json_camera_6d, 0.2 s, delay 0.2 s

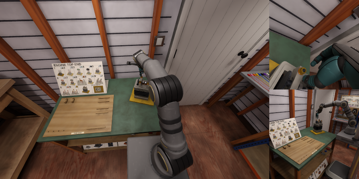R 57 -123 754, -3 70 71, 43 -63 65, 15, tips 12 20 104, 13 59 106, 6 36 62. Base. Camera 745, 0 -65 -76
{"arm": {"position": [0.057, -0.123, 0.754], "rotation": [-0.905, -0.319, 0.283, 0.426, -0.635, 0.645], "gripper": 0.015, "thumb": [0.012, 0.020, 0.104], "index": [0.013, 0.059, 0.106], "middle": [0.006, 0.036, 0.062]}, "base": [0.000, 0.000, 0.000]}

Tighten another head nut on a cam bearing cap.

{"arm": {"position": [0.052, -0.126, 0.726], "rotation": [-0.995, 0.084, -0.062, -0.094, -0.466, 0.880], "gripper": 0.015, "thumb": [0.013, 0.020, 0.104], "index": [0.013, 0.059, 0.106], "middle": [0.005, 0.036, 0.062]}, "base": [0.000, 0.000, 0.000]}
